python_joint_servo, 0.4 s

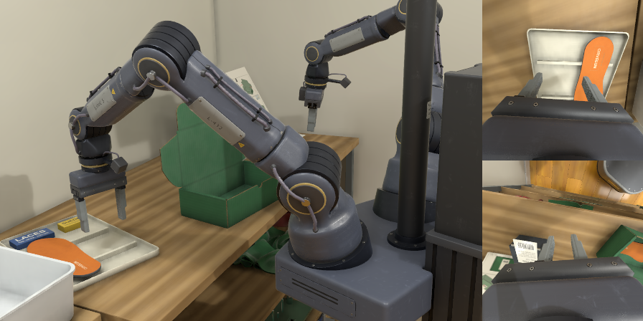R joints 27 27 25 88 -35 62 -26, 518 -328 151, 13 0 -99, -57 82 -7, 33. L joints 33 32 18 86 -32 61 -4, 483 406 89, 0 0 -100, 0 100 0, 80. Torso joints 516. Base. Camera -586 941 578, 71 -63 -30, -67 -74 -4
right.servo_j([0.478, 0.475, 0.444, 1.534, -0.607, 1.074, -0.462])
right.gripper.move(0.033)
left.servo_j([0.582, 0.551, 0.309, 1.499, -0.563, 1.064, -0.063])
left.gripper.move(0.080)
torso.move(0.516)
base.move(0.000, 0.000, 0.000)

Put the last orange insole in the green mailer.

right.servo_j([0.478, 0.474, 0.445, 1.533, -0.606, 1.077, -0.462])
left.servo_j([0.691, 0.648, 0.318, 1.280, -0.559, 1.134, -0.236])
torso.move(0.515)
